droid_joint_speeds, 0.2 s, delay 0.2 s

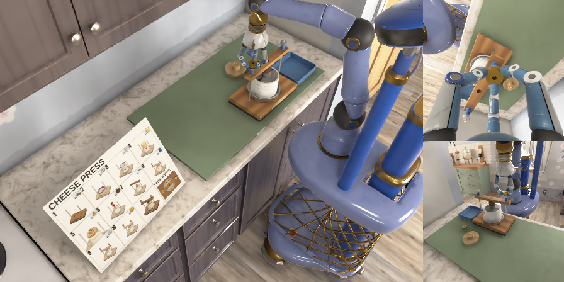R joints -41 5 -28 91 3 85 15, 434 100 262, 0 1 -100, 100 -4 0, 26, tips 0 -20 146, 21 10 146, -16 11 145. Torso joints 506. Base. Camera -229 1039 1231, 43 -45 -78, -74 -68 -1

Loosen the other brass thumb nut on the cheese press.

[0.14, 0.01, 0.16, -0.04, -0.05, 0.02, -2.06, 0.93, 0.000, 0.000, 0.000, 0.000, 0.000, 0.000, 0.000, 0.000, 0.000, 0.000, 0.000, 0.000, 0.00]
